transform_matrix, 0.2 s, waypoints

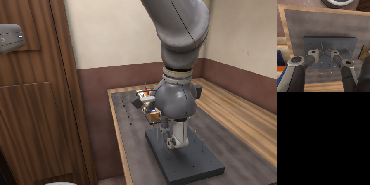R 564 -265 109, 0 12 -99, 2 99 12, 0, tips 0 -13 176, 30 122 159, 0 10 179, -30 124 157. Camera 399 -584 397, 24 89 -40, 96 -27 -3
matrix: -1.000 0.024 0.004 0.564 0.025 0.992 0.121 -0.265 -0.001 0.121 -0.993 0.109; gripper: 0.000; thumb: 0.000 -0.013 0.176; index: 0.030 0.122 0.159; middle: 0.000 0.010 0.179; ring: -0.030 0.124 0.157

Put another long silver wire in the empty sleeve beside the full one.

matrix: -1.000 0.022 0.009 0.564 0.023 0.992 0.123 -0.265 -0.006 0.123 -0.992 0.113; thumb: 0.000 -0.008 0.174; index: 0.030 0.115 0.166; middle: 0.000 -0.002 0.174; ring: -0.030 0.117 0.164
